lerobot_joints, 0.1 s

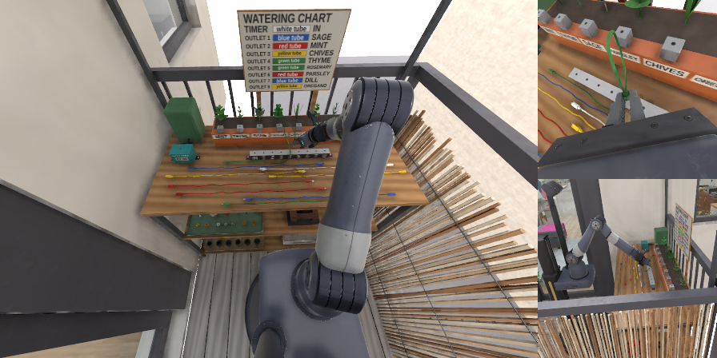R joints 13 47 82 61 40 -99, 652 -8 107, 51 45 -73, 66 -76 -1, 11. Torso joints 530. Base. Camera 14 150 697, 58 -3 -81, -4 -100 0
{"j1.pos": 12.9, "j2.pos": 47.4, "j3.pos": 81.7, "j4.pos": 60.6, "j5.pos": 39.6, "j6.pos": -98.6, "grip.pos": 10, "t1.pos": 530.0, "forward.pos": 0.0, "left.pos": 0.0, "turn_left.pos": 0.0}

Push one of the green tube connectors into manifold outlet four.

{"j1.pos": 12.0, "j2.pos": 49.3, "j3.pos": 83.7, "j4.pos": 67.9, "j5.pos": 36.4, "j6.pos": -104.6, "grip.pos": 0, "t1.pos": 530.0, "forward.pos": 0.1, "left.pos": -0.1, "turn_left.pos": 0.0}
